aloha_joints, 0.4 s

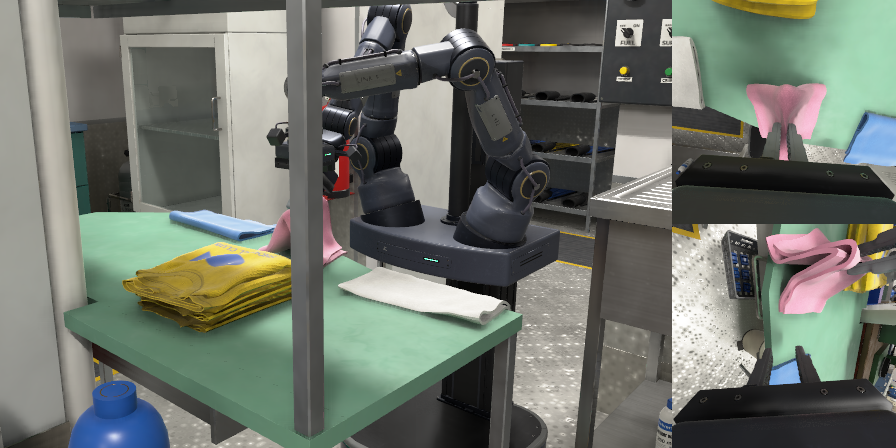R joints -84 29 -70 133 -4 2 -73, 435 -116 920, 64 5 -76, 76 6 65, 32. L joints -21 47 13 65 -27 81 42, 535 6 961, 0 0 -100, 7 -100 0, 9. Torso joints 436. Base. Camera 1456 910 1267, -72 -65 -26, -67 75 0
[-0.369, 0.820, 0.230, 1.135, -0.473, 1.411, 0.738, 0.08, -1.461, 0.512, -1.225, 2.315, -0.071, 0.043, -1.282, 0.29, 0.436, 0.000, 0.000, 0.000]

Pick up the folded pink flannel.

[-0.399, 0.778, 0.235, 1.104, -0.457, 1.488, 0.741, 0.05, -1.461, 0.512, -1.225, 2.315, -0.071, 0.043, -1.282, 0.29, 0.436, 0.000, 0.000, 0.000]
